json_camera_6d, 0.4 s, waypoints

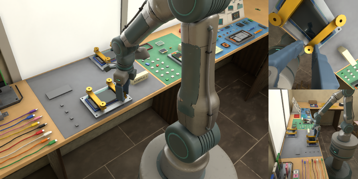R -42 10 1014, -4 69 72, 37 -66 65, 31. Base. Camera 760, 6 -73 -68
{"arm": {"position": [-0.042, 0.010, 1.014], "rotation": [-0.927, -0.297, 0.231, 0.374, -0.662, 0.649], "gripper": 0.031}, "base": [0.000, 0.000, 0.000]}

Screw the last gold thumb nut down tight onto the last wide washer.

{"arm": {"position": [-0.055, 0.009, 1.014], "rotation": [-0.870, 0.293, -0.397, -0.485, -0.662, 0.572], "gripper": 0.031}, "base": [0.000, 0.000, 0.000]}
